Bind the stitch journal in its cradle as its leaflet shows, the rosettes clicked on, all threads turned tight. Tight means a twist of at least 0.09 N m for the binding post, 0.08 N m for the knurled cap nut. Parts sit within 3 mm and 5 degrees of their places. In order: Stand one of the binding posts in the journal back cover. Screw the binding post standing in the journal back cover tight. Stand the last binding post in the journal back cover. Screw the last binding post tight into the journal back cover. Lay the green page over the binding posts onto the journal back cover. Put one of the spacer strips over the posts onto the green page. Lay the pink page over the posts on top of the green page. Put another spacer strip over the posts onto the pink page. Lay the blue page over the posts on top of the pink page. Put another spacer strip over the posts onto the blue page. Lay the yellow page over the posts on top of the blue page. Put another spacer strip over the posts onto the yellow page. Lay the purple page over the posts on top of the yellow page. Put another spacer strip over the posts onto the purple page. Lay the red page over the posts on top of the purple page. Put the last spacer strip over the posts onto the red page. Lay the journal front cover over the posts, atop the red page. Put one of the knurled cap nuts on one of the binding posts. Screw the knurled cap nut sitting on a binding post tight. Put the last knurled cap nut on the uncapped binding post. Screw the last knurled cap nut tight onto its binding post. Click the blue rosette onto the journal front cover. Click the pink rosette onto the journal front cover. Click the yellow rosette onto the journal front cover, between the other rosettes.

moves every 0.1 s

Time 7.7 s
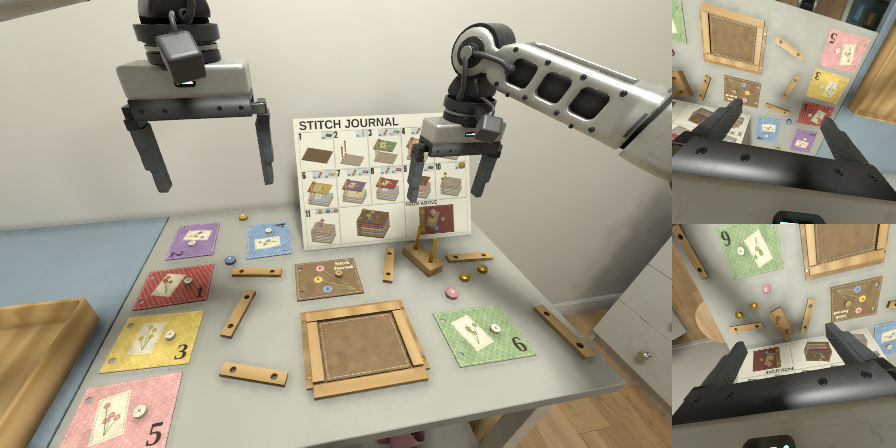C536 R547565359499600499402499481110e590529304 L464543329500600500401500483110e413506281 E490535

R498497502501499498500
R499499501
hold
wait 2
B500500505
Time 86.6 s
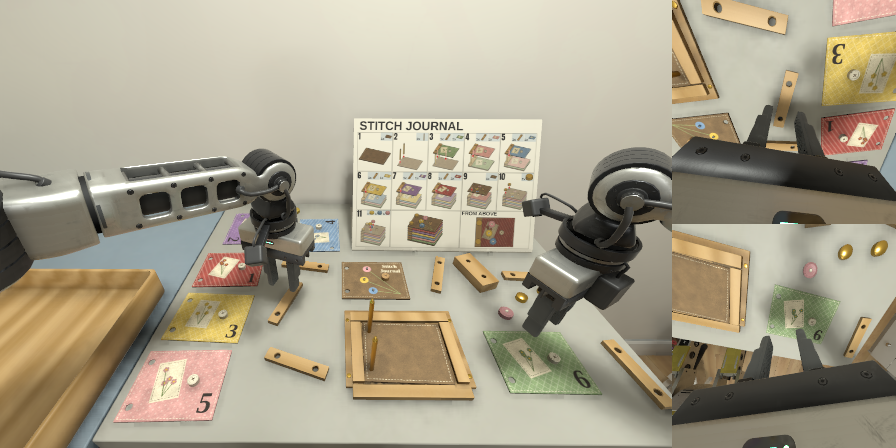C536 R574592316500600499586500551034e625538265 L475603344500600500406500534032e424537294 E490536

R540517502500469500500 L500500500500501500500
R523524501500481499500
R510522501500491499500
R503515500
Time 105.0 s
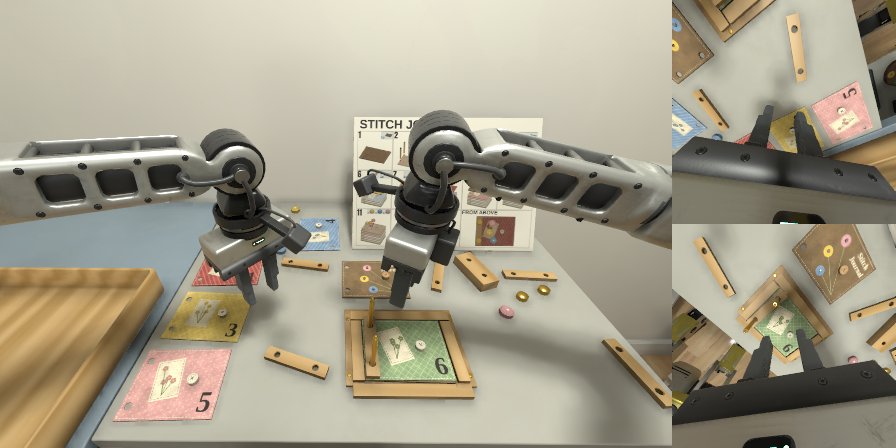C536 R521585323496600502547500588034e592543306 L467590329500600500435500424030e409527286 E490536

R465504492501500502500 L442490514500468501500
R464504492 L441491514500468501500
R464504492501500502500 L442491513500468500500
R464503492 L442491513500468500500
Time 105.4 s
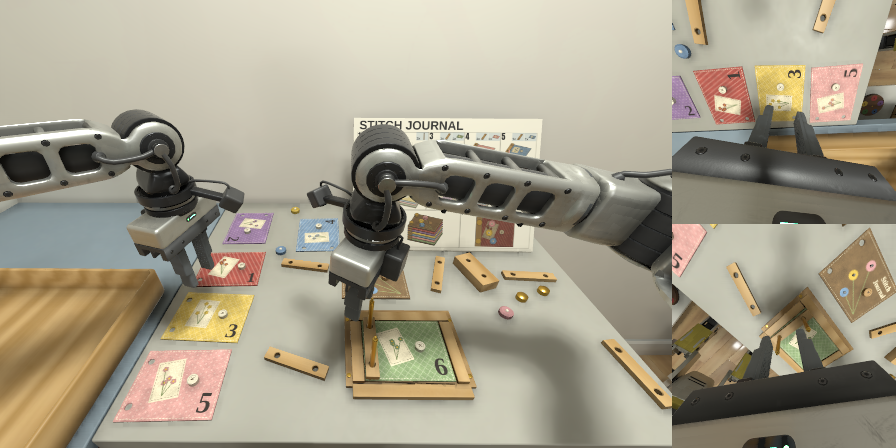C536 R505587319493600504547500588034e579544311 L441587334500600500479500402030e396526278 E490536

R465504492501500502500 L444491513500469501500
R465504492501500502500 L448491512500471501500
R465504492501500502500 L456493510500476500500
R464504492501500502500 L465494508500481500500
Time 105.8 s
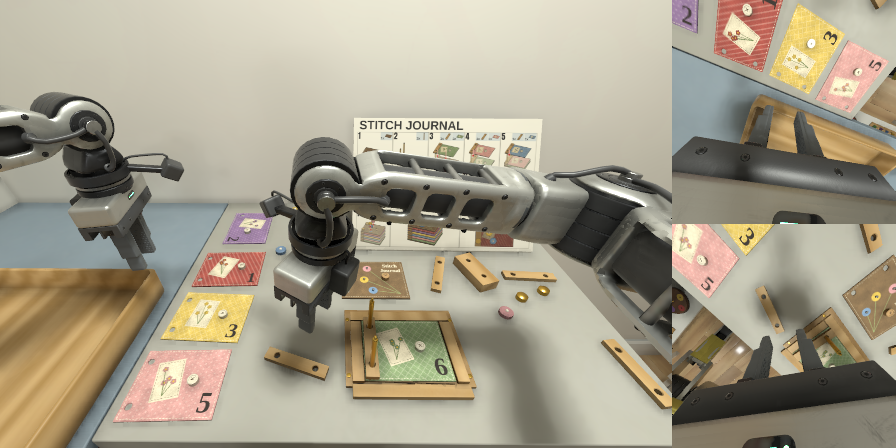C536 R490588316491599505547500588034e566546315 L419583339500600500522500402030e391526273 E490536

R465504492 L477496505500487500500
R465504492501500502500 L486498503500492501500
R464503492 L493499501
R464503492501499502500
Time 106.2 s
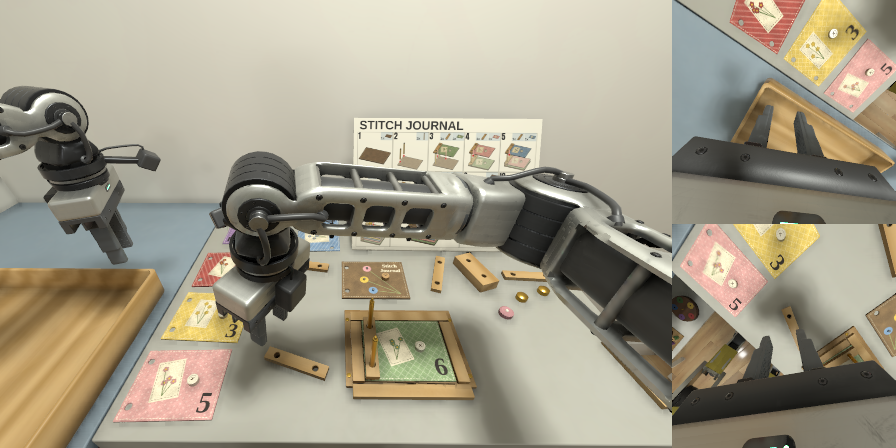C536 R474590312489599506547500588034e551546316 L411582340500600500535500406030e390526272 E490536

R465503492501499502500
R465504492501500502500
R466505493501500502500
R468505493501500502500
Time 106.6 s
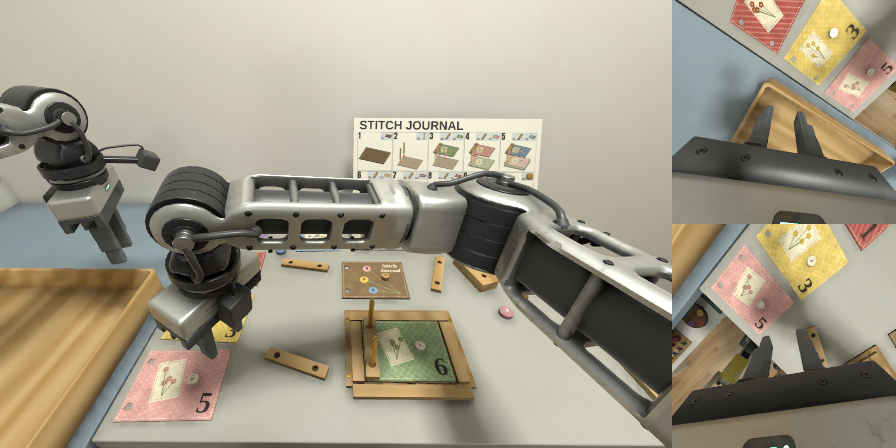C536 R459592308487599507547500588034e537547314 L411582340500600500535500406030e390526272 E490536

R471506493
R475508494501500501500
R483512496501500501500
R490515498
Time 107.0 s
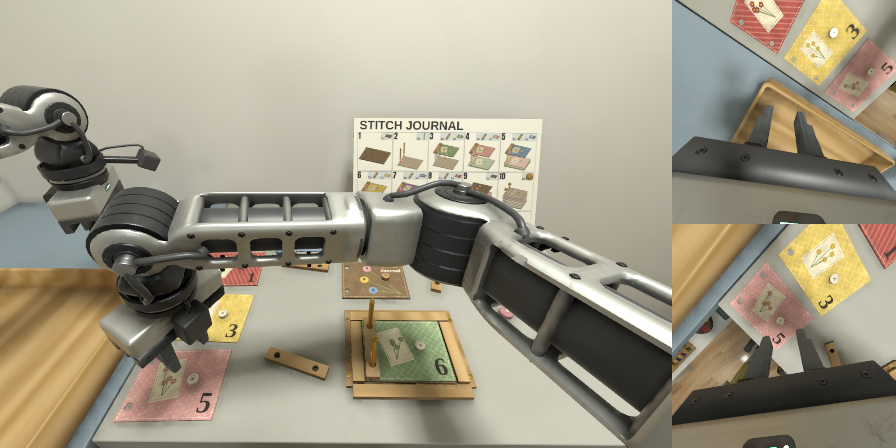C536 R448596306486599508547500588034e528548311 L411582340500600500535500406030e390526272 E490536

R494514499
R496511499500500501500
R498508500
R500507500
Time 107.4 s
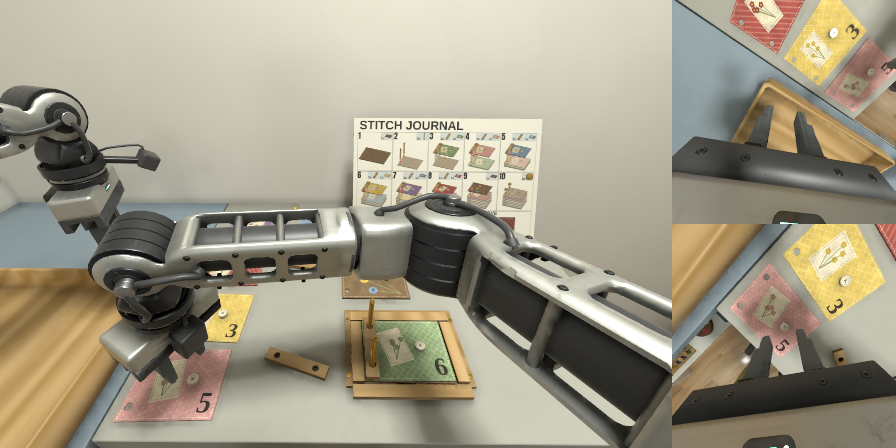C536 R446601305484598508547500588034e527550310 L411582340500600500535500406030e390526272 E490536

hold
hold
hold
hold
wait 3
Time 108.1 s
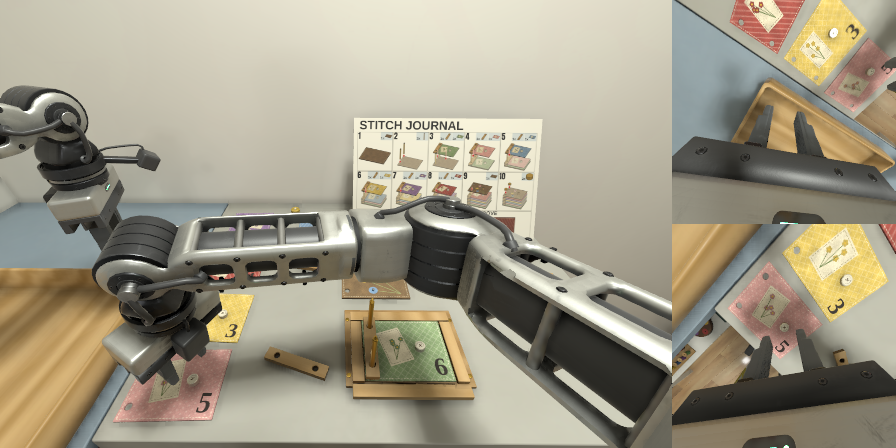C536 R447602305484598508547500588034e527551310 L411582340500600500535500406030e390526272 E490536

R499506501
R498513501
R497519501
R497522502
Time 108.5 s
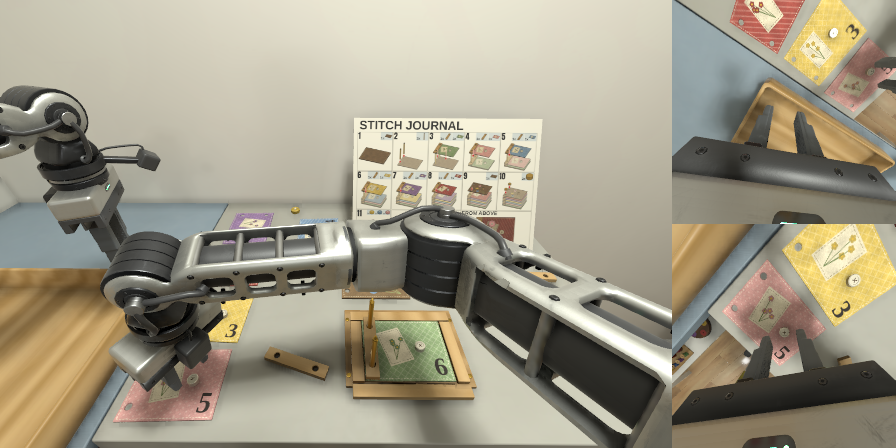C536 R446608306485598508547500588034e526553309 L411582340500600500535500406030e390526272 E490536

R497520502
R498515501
R498509501
R499506500
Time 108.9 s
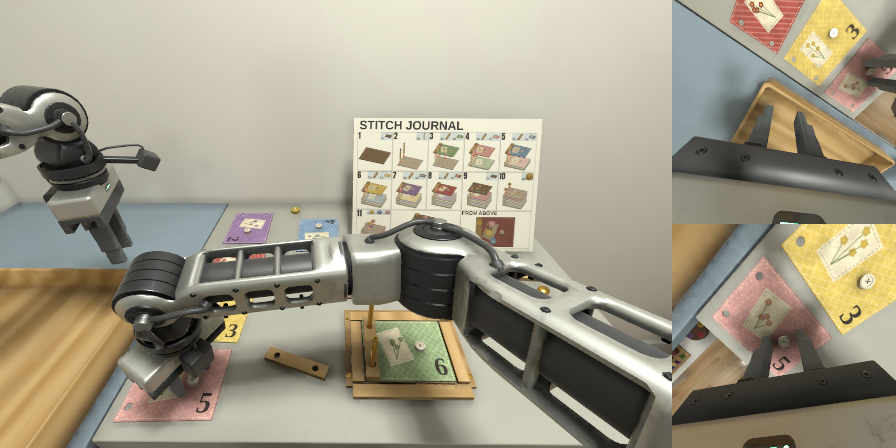C536 R445614306484598508547500588034e525556308 L411582340500600500535500406030e390526272 E490536

hold
R500501500
R500500500500500500466
hold
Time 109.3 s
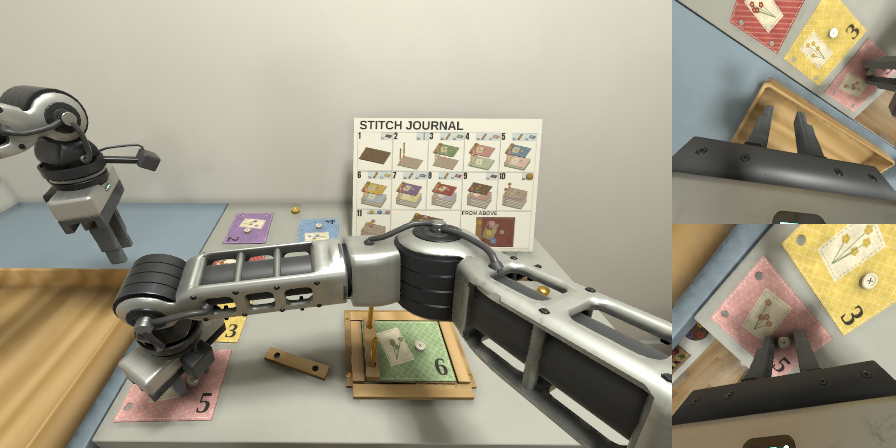C536 R445614306484598508547500588015e525557307 L411582340500600500535500406030e390526272 E490536

hold
hold
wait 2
R500492500
R501482501
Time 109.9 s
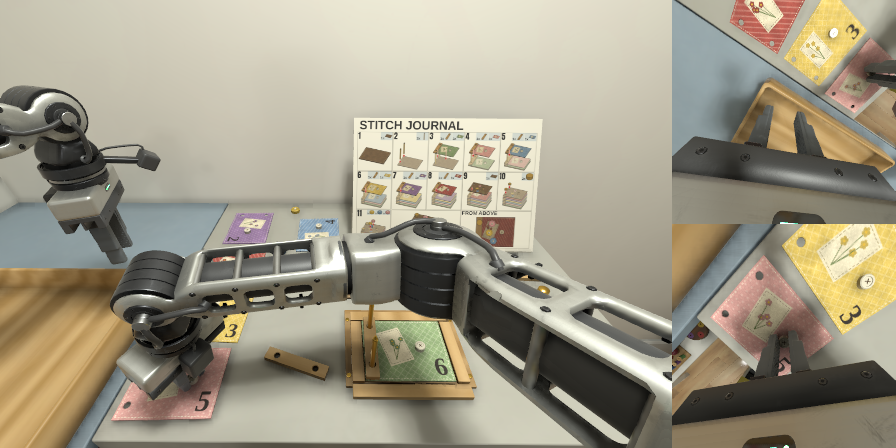C536 R445612306484598508547500588014e525556308 L411582340500600500535500406030e390526272 E490536

R504468503500499500500
R509456505500497500500
R517449509500494499500
R525448513500491499500
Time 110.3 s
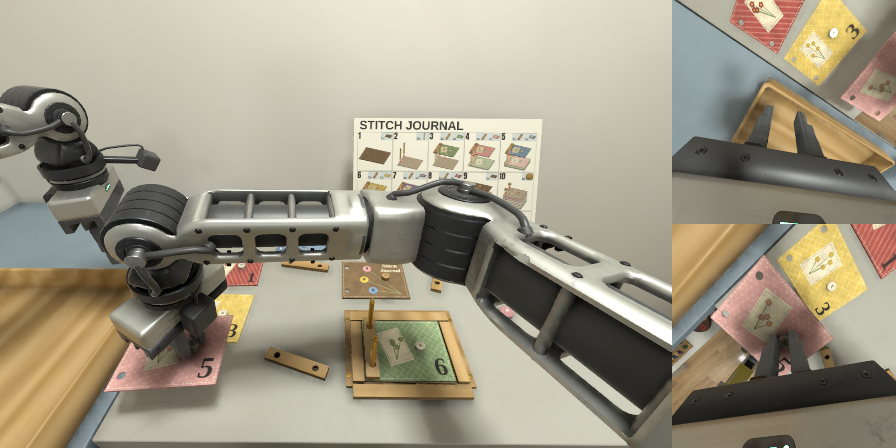C536 R450593309484598508541500591014e529547311 L411582340500600500535500406030e390526272 E490536

R528449514500490500500
R527452514500490500500
R523460512499492500500
R518468509499494499500
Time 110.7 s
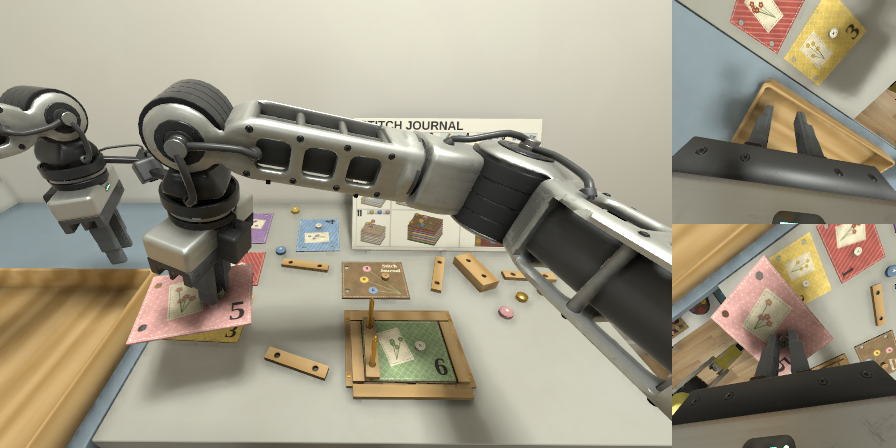C536 R461573315483598505529500596014e540537315 L411582340500600500535500406030e390526272 E490536

R512478506500496499500
R507487504500497500500
R503495502
hold
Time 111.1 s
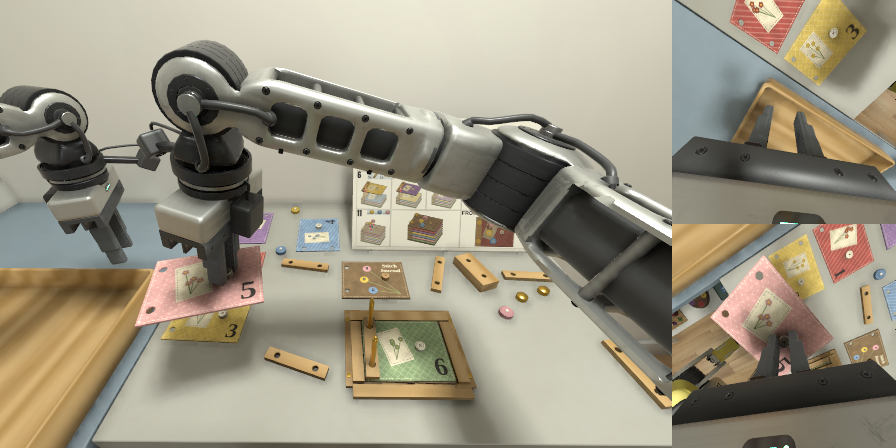C536 R464568316483598504525500597014e542534315 L411582340500600500535500406030e390526272 E490536

hold
R500500500 B500500499
B500500492
B500500479
R501500501 L501500501 B500500465
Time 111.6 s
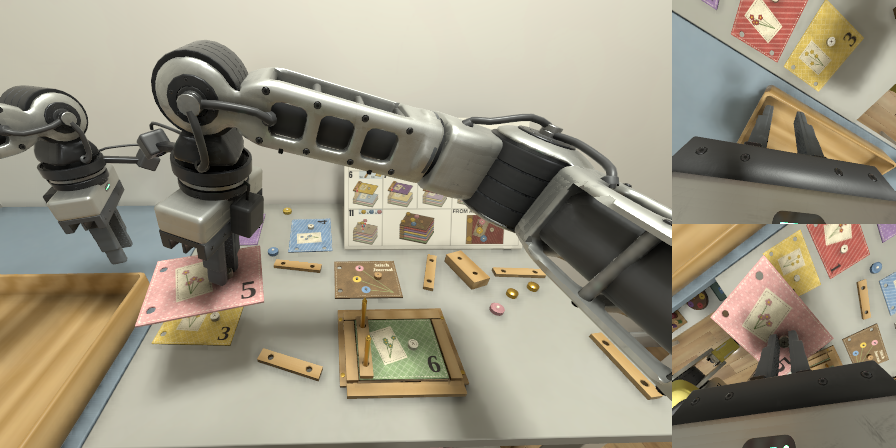C535 R467565317483598505528500596014e545531315 L415579343500600500532500405030e392523273 E490536

B500500452
L502500501 B500500441
R501500500 B500500433
B500500429
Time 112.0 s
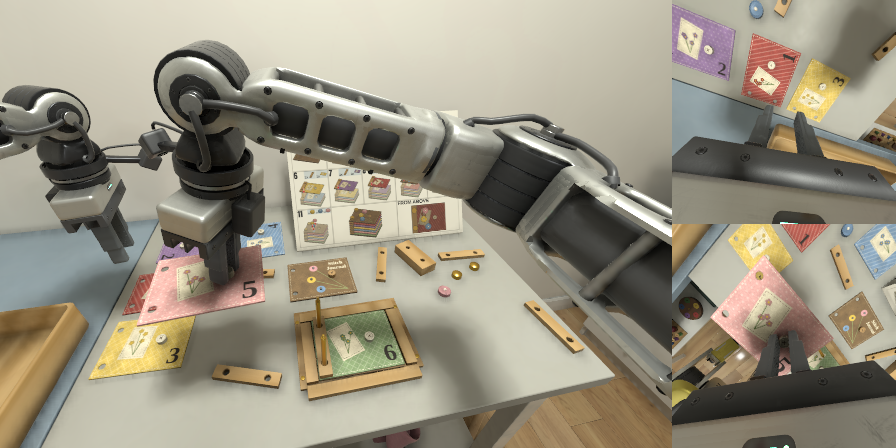C536 R468567316483598505529500596014e544533312 L417580342500600500531500405030e392525271 E490536

B500500428
L500500500 B500500430
B500500435
B500500443
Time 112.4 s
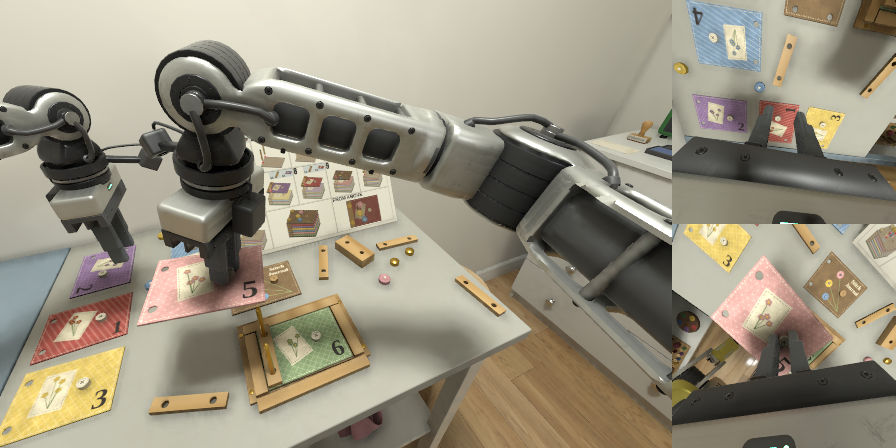C536 R468566315483598504528500596014e545532313 L417579341500600499532500405030e392523271 E490536

B500500454
L499500499 B500500467
B500500481
R499500499
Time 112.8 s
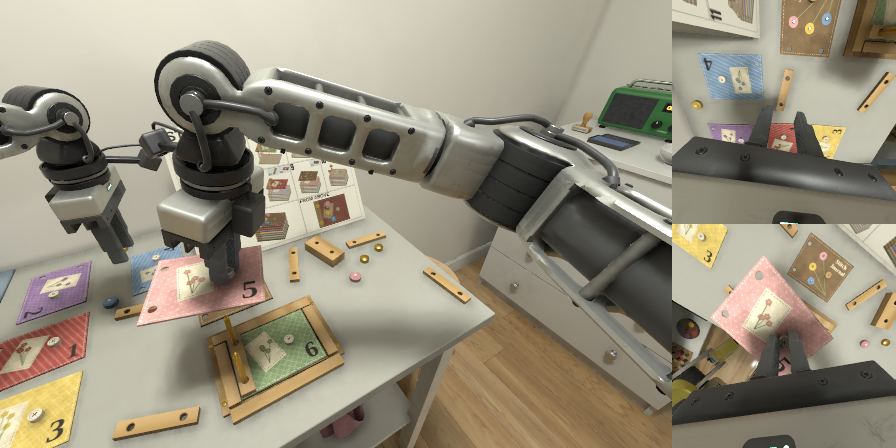C535 R465564316483598504527500596014e544530314 L413578341500600499533500406030e391522272 E490536

L498500499
R499500500
L500500500
hold
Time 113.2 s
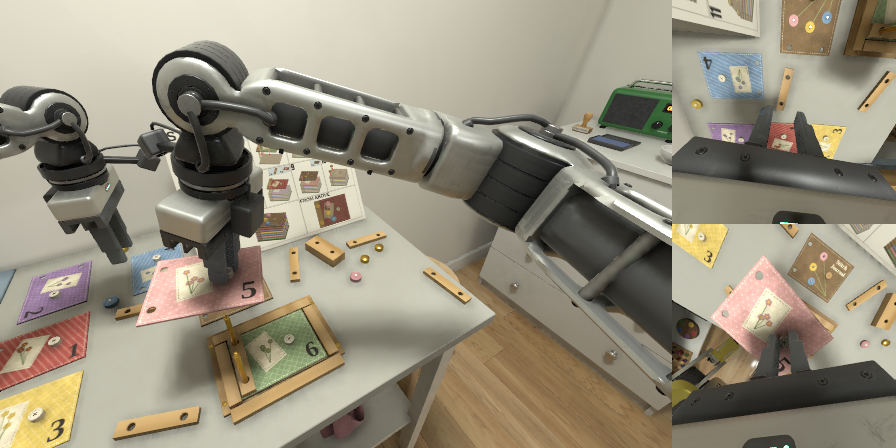C535 R465564316483598504527500596014e544530314 L413578341500600500533500406030e391522272 E490536

hold
hold
E507502
E529509
E561518
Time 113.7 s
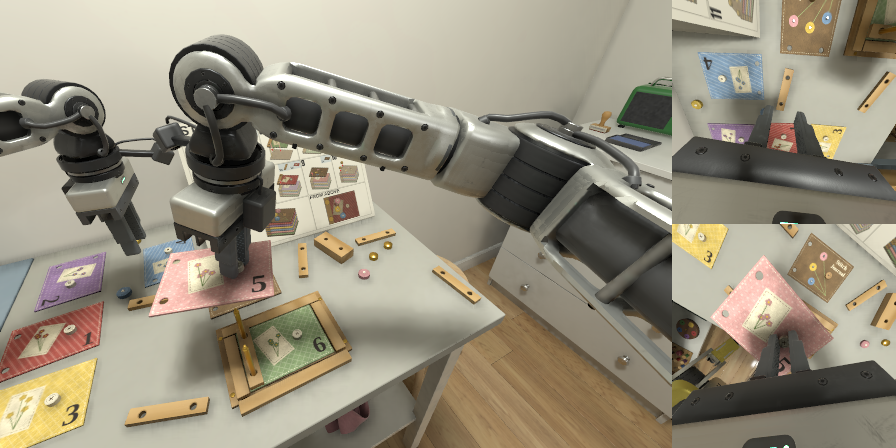C535 R468564317483598505530500595014e546530312 L417578344500600500530500405030e392522276 E494537

E591527
E607532
E603531
E580524
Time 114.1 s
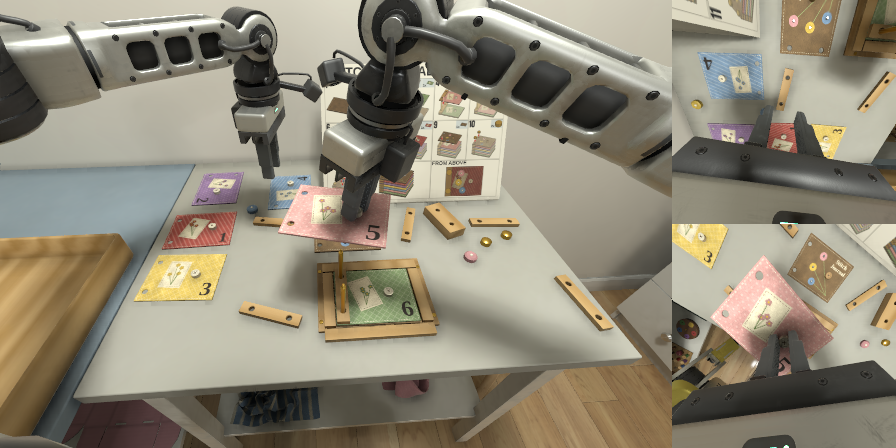C543 R507565320487598511565500576014e577530284 L471578365500600500490500401030e421522312 E519544

hold
hold
hold
hold
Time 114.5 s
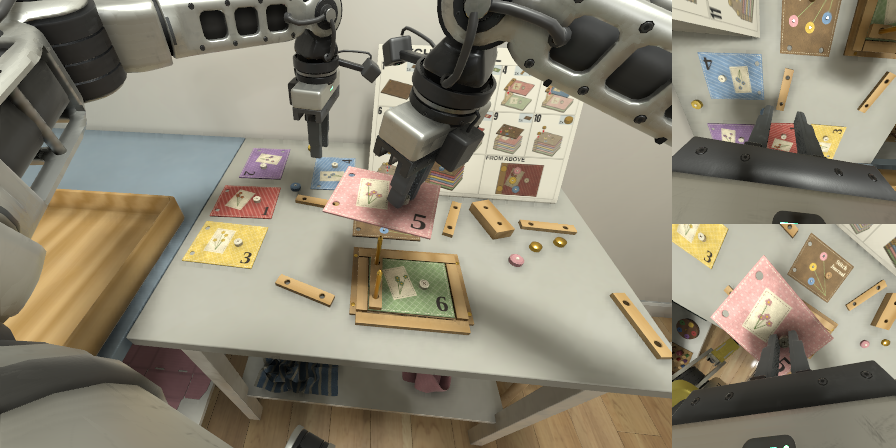C546 R522562324488598513576500565014e586528279 L492575374500600500475500403030e436520330 E525546

hold
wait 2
R504504499500499500500
R510509499500497500500
R519517498500494500500
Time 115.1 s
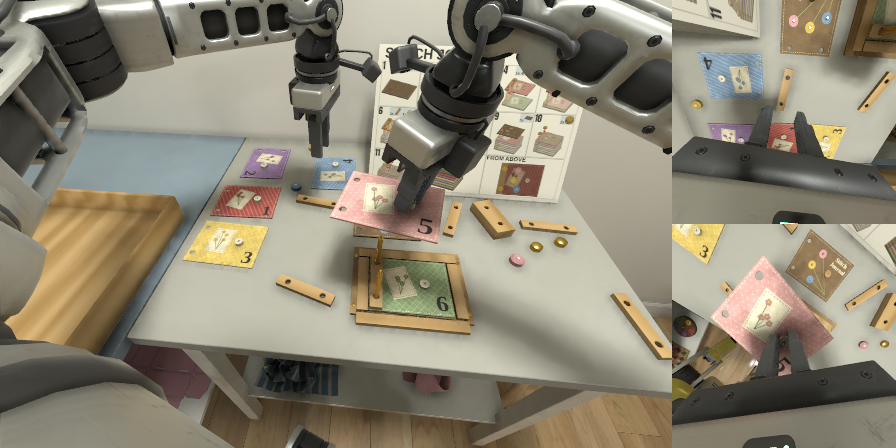C546 R525565324488598513574500567014e588529278 L493575374500600500475500403030e436520330 E525546

R527523498500492500500
R531527497500491500500
R532528497500490500500
R528524497500491500500
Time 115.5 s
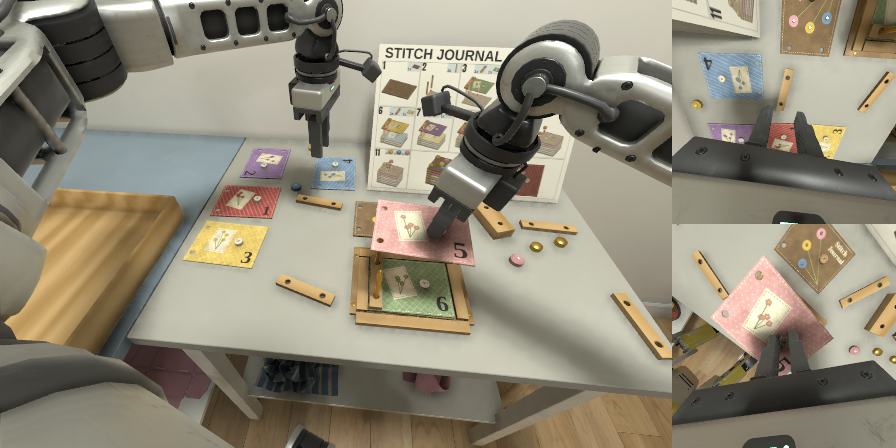C546 R538576323486598511564500577014e598536271 L493575374500600500475500403030e436520330 E525546

R522519498500494500500
R515513498500496500500
R509508499500497500500
R504503500
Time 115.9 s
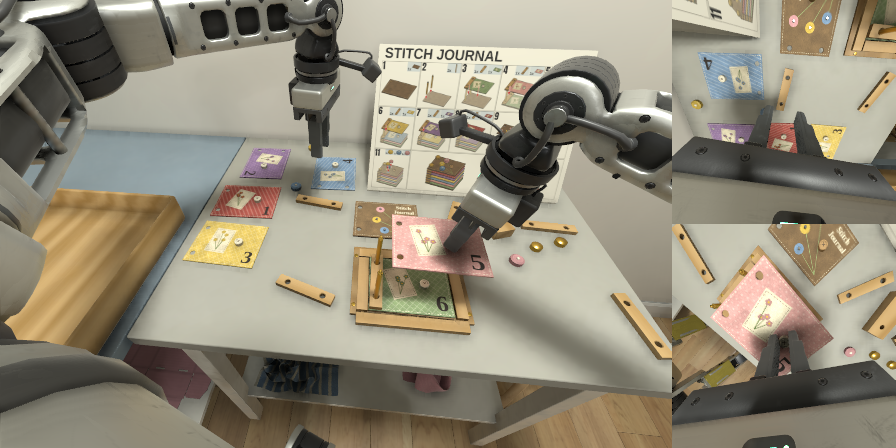C546 R544581323485598510559500581014e602539267 L493575374500600500475500403030e436520330 E525546

hold
hold
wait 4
R492501497
R485502494
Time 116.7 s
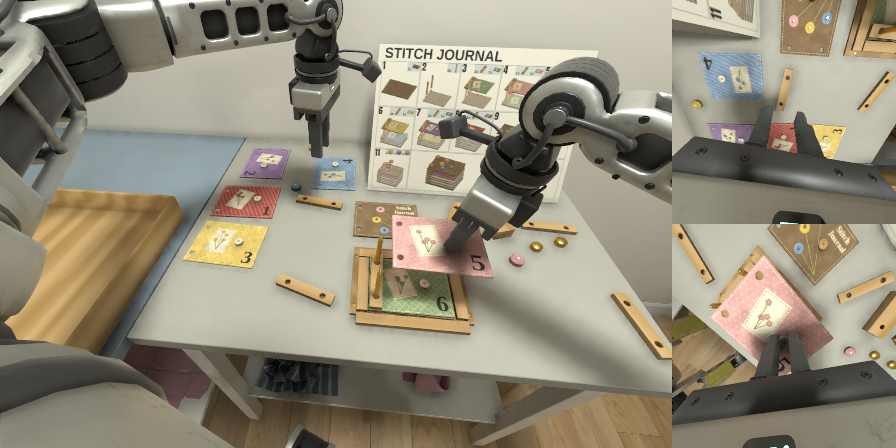C546 R543581322486598510559500581014e602539267 L493575374500600500475500403030e436520330 E525546

R483502493
R485502494
R491505496
R497507498500499500500
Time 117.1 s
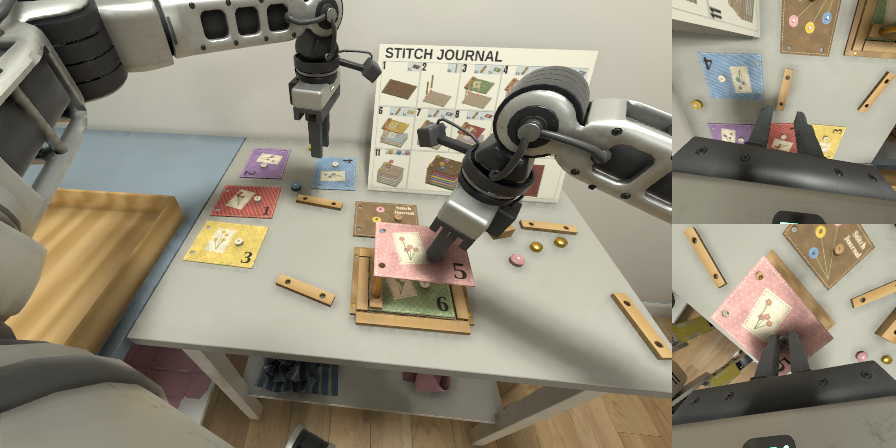C546 R537583320486598510559500581014e600540269 L493575374500600500475500403030e436520330 E525546

R499508500
R500508500
R500508500
R500508500
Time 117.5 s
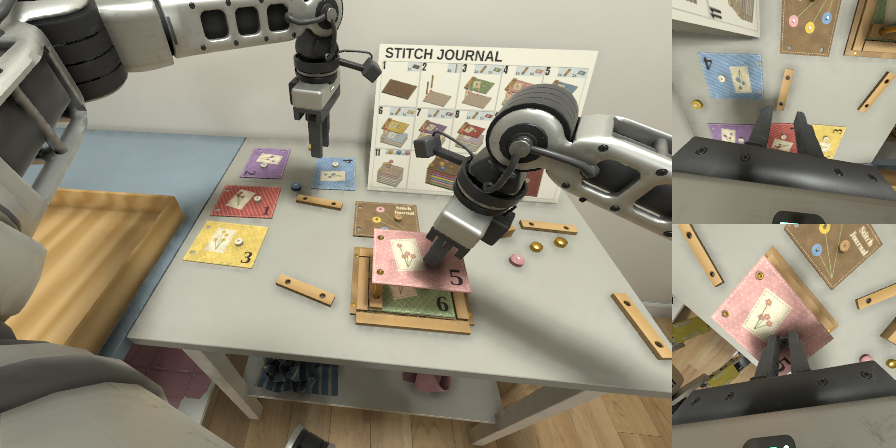C546 R537586320486598510559500581014e600542269 L493575374500600500475500403030e436520330 E525546

R500505500
hold
hold
R500505500
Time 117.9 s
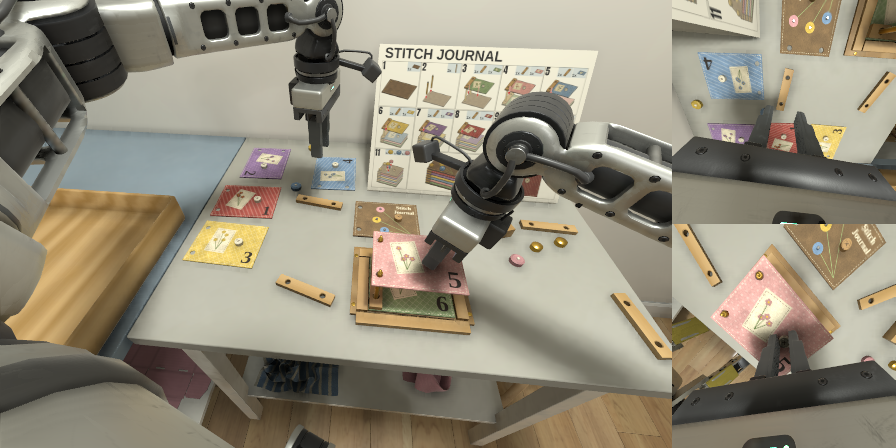C546 R537588320486598510559500581014e600543268 L493575374500600500475500403030e436520330 E525546

R500512500
R500521500
R500526500
R500526500
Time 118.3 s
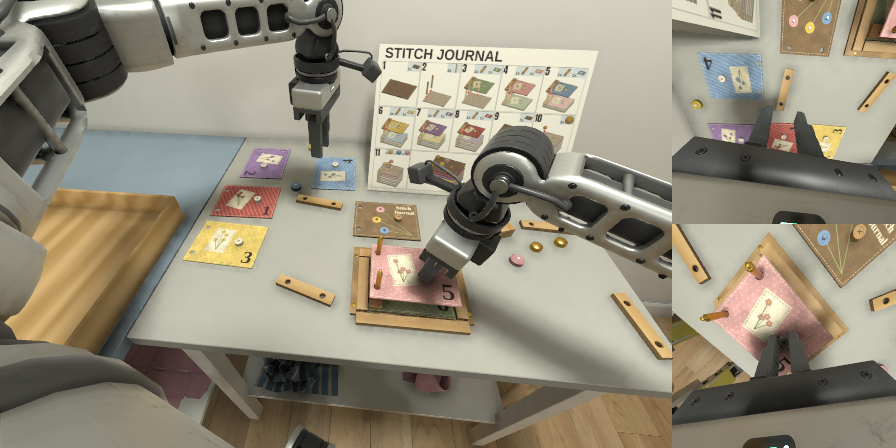C546 R537597320486598510559500581014e600547268 L493575374500600500475500403030e436520330 E525546

R500520500
R500513500
R500507500
R500503500
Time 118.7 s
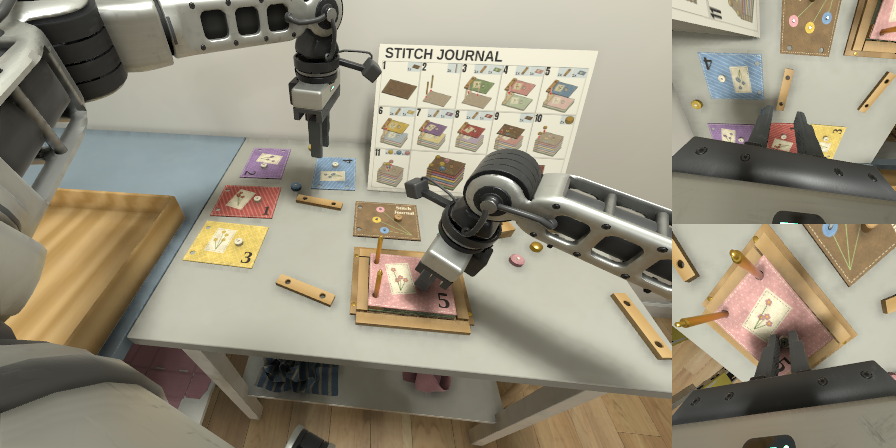C546 R537602320485598511559500581014e599550267 L493575374500600500475500403030e436520330 E525546

R500501500500500500513
hold
hold
hold
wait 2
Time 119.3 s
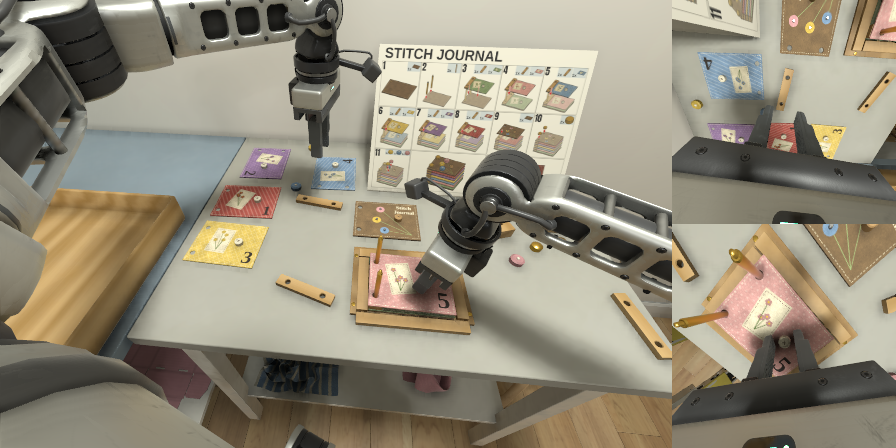C546 R537602320486598510559500581027e599550267 L493575374500600500475500403030e436520330 E525546

R500493500 L499506500
R502485500500501500500 L498514500
R508473499499503499500 L496526500
R518466497499506499500 L496535500
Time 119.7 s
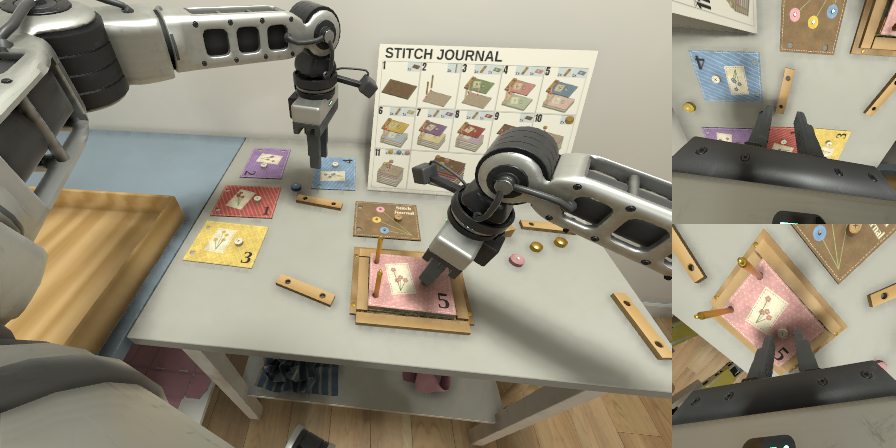C546 R539594319487599510561500579027e600547267 L491584374499600500475500403030e435522330 E525546

R535474493499511498500 L497536499
R551488490498516498505 L499530499
R558496489497518498500 L500521500
R559498489497519498500 L500513500
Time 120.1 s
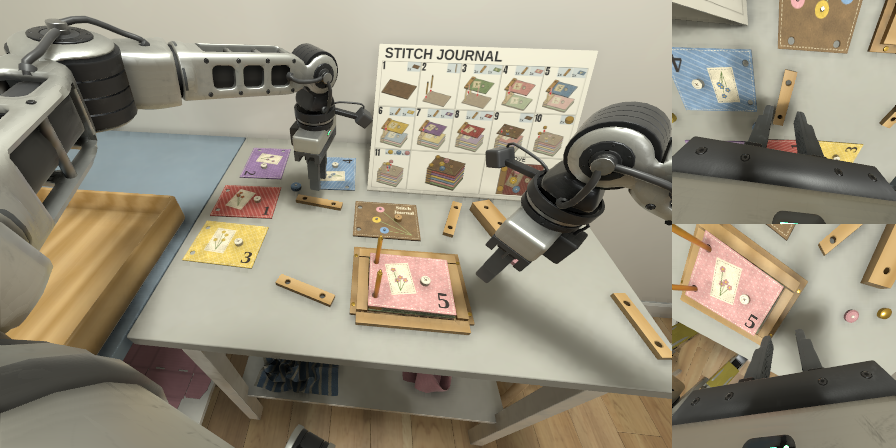C546 R561588315492599510578500563032e611542257 L491595374499600500475500403030e435528330 E525546

R559499489497519498500 L500506500
R559499488496519498500
R559499488496519498500
R559499489496519498500
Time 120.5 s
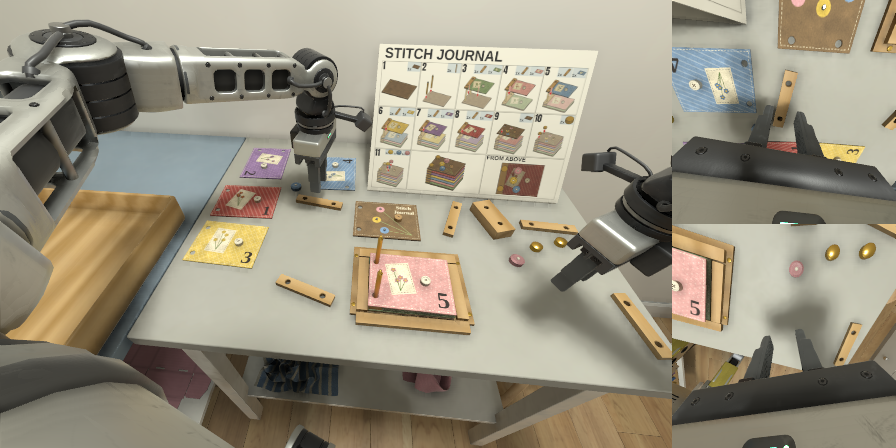C546 R587588311497600506593500538032e620540244 L491596374500600500475500403030e435529330 E525546

R558499489496519498500
R558499488497519499500
R556499488497518499500
R550502489497516499500
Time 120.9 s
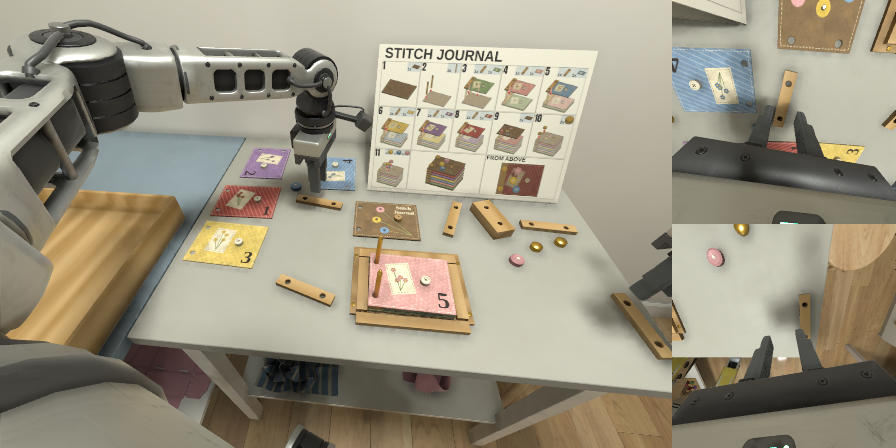C546 R611588306499600502599501511032e624539235 L491596374500600500475500403030e435529330 E525546

R535512494498511499500
R519521496499506499500
R508520498499503499500
R502514500
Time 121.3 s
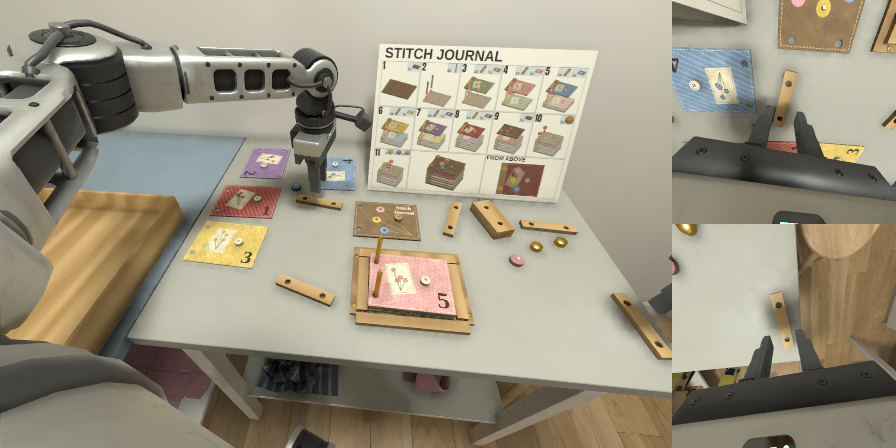C546 R619595304500600500600500502032e624541232 L491596374500600500475500403030e435529330 E525546

R499507501500500500500
hold
R500500500
hold
L500501500
L500506500
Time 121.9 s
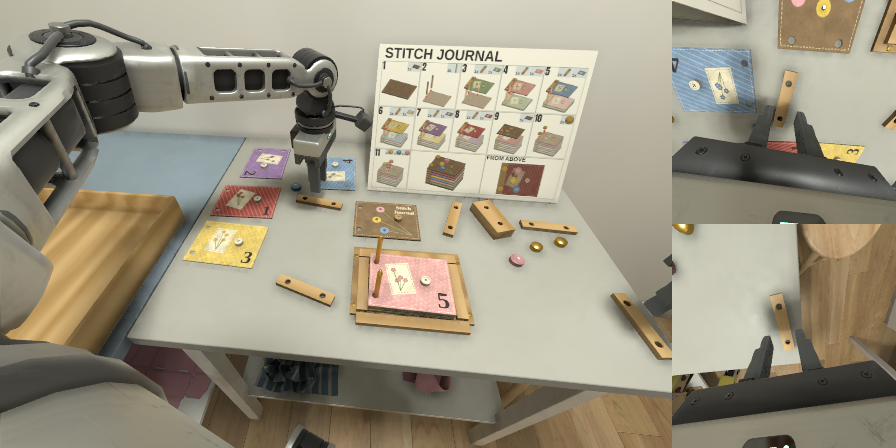C546 R619596305500600500600500502032e624541233 L491596374500600500475500403030e435529330 E525546

L499512500500500499500
L499519500
L500522501
L500520500
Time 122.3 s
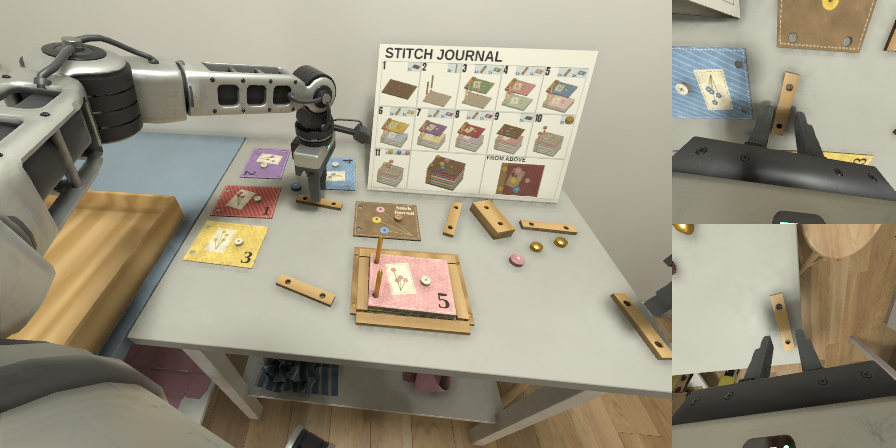C546 R619596305500600500600500502032e624541233 L491603374500600500475500403030e436532330 E525546

L500515500
L500510500
L500506500
L500503500
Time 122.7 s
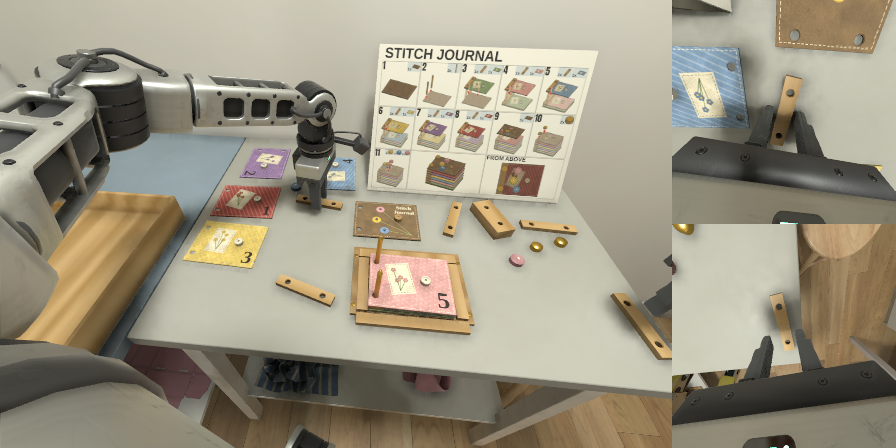C546 R619596305500600500600500502032e624541233 L491608374500600500475500403030e436534330 E525546

hold
hold
L500500500500501500470
hold
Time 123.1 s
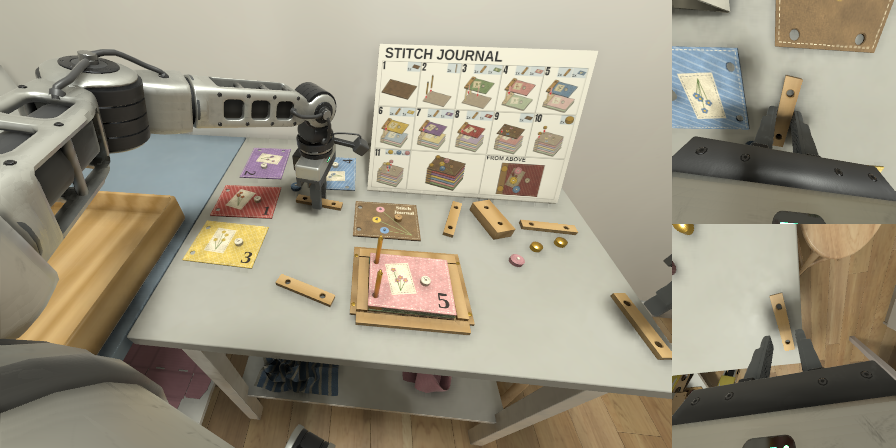C546 R619596305500600500600500502032e624541233 L491609374500600500474500403019e436534330 E525546

L500500500500500500500
hold
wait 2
L500493500
L500484499500501500500
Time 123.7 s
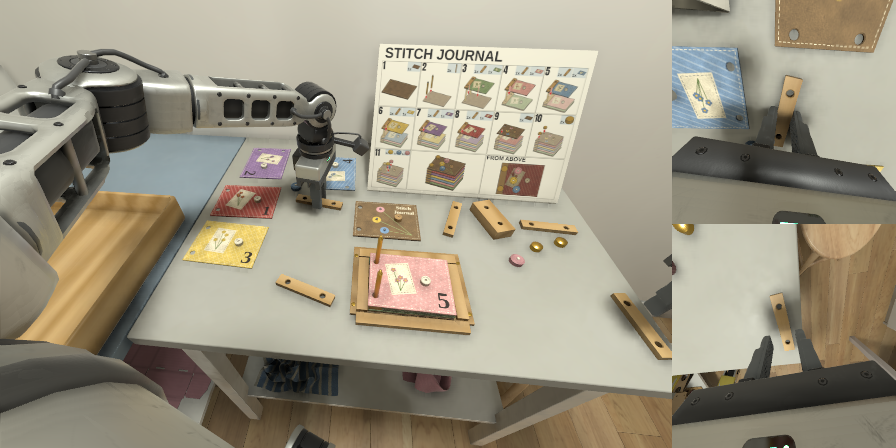C546 R619596305500600500600500502032e624541233 L491608374500600500474500403019e436534330 E525546

L503472491500507500500
L507464481500516500500
L513467466500530500500e492481498
L518476453500541501500
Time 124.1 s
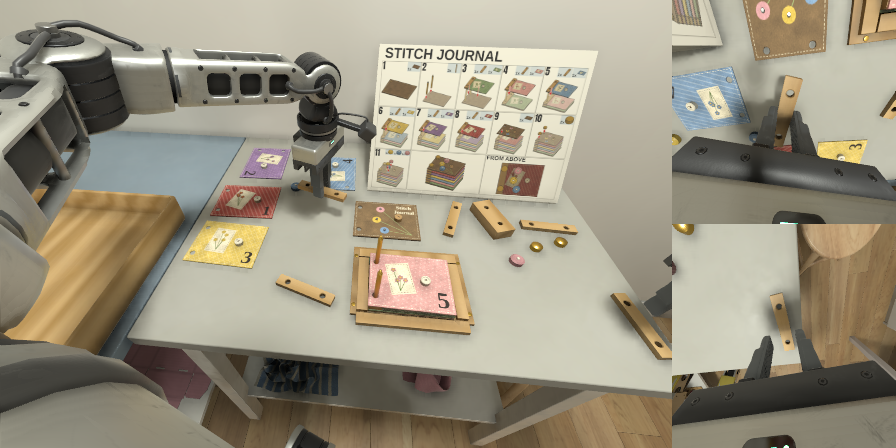C546 R619596305500600500600500502032e624541233 L494594366501600500451501413019e432527329 E525546

L520482446500545501500
L520484446499546500500
L520485448499545500500
L519485451499543500500
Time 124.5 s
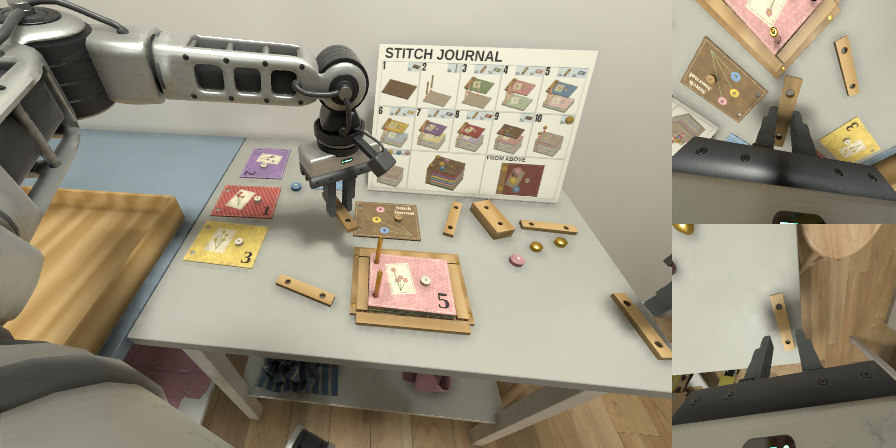C546 R619596305500600500600500502032e624541233 L503587343500600501407501463019e432524329 E525546

L516488458499536501500
L513491467499528500500e512493502
L508494478499519500500e508493501
L504496487500511500500
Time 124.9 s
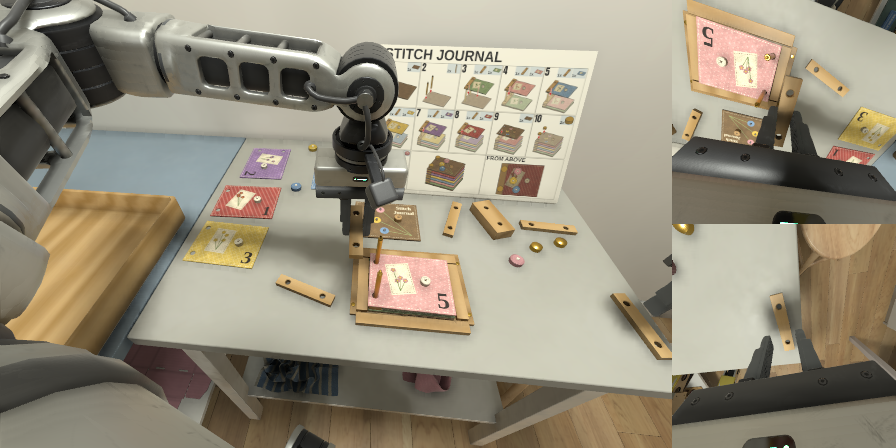C546 R619596305500600500600500502032e624541233 L508583329500600500400500506019e437521330 E525546

L502498494500505500500
hold
hold
hold
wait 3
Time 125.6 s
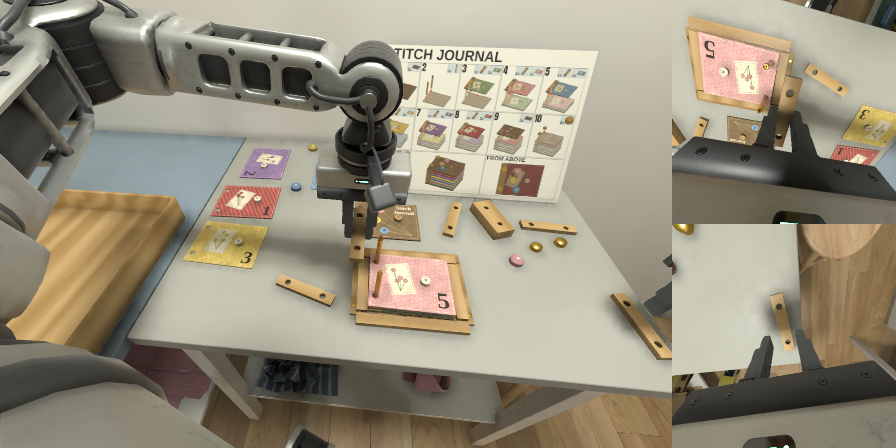C546 R619596305500600500600500502032e624541233 L509582327500600500401500511019e437521330 E525546

L509501493
L518502487
L520503486
L517503488
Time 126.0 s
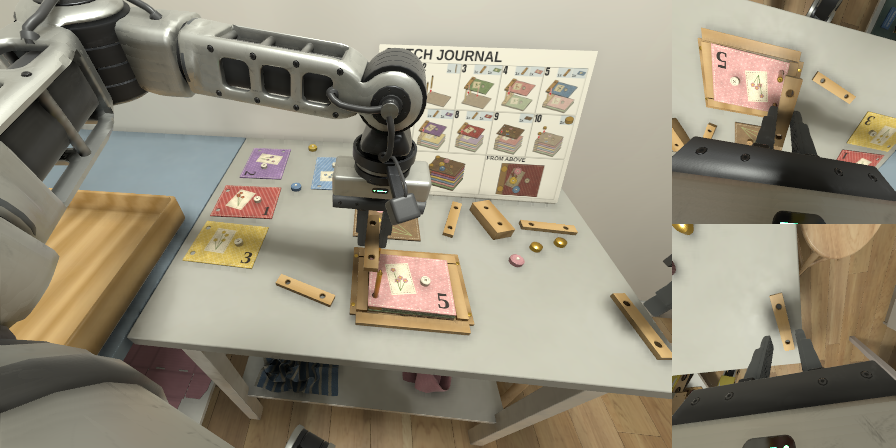C546 R619596305500600500600500502032e624541233 L515583323500600500401500511019e444521331 E525546

L510504493
L503506498
L500508500
L500509500
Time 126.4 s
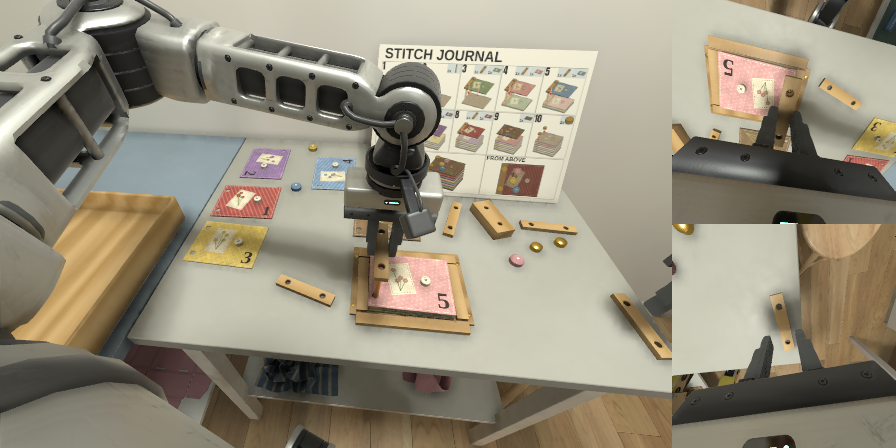C546 R619596305500600500600500502032e624541233 L517585321500600500401500510019e447522332 E525546

L500509500
L500508500
hold
hold
